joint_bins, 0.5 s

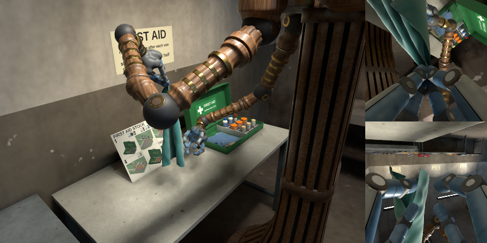R joints 41 24 -85 63 112 -72 -155, 486 115 972, -30 93 -19, -71 -9 70, 45, tips 0 -33 178, 31 0 178, 0 32 178, -31 0 178. L joints -106 -61 110 120 106 -100 -137, 518 261 1395, -12 -61 -79, 99 -12 -6, 0, tips 0 9 181, 10 0 184, 0 -10 184, -9 0 183. Torso joints 650. Base. Camera -231 1122 1678, 56 -73 -40, -81 -59 -5

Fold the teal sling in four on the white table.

76 137 154 95 148 125 110 63 128 128 128 128 128 128 128 128 128 128 128 128 128 128 128 128 128 128 128 0 128 128 128 128 128 128 128 128 128 128 128 128 128 128 128 128
